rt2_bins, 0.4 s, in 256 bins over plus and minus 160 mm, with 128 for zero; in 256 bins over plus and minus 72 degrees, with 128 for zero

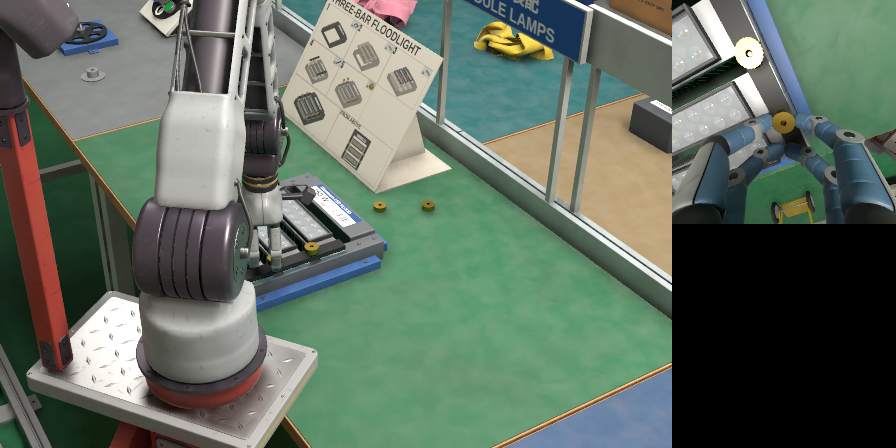R 615 101 75, -1 -1 -100, -86 -51 1, 21, tips 18 -19 147, 18 18 147, -18 7 143, -18 -7 143. Base. Camera -666 -590 1128, 76 33 -56, 40 -92 0

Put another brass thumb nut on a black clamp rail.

0 122 119 130 129 128 209 192 128 122 128 128 134 127 128 137 129 128 119 129 128 128 128
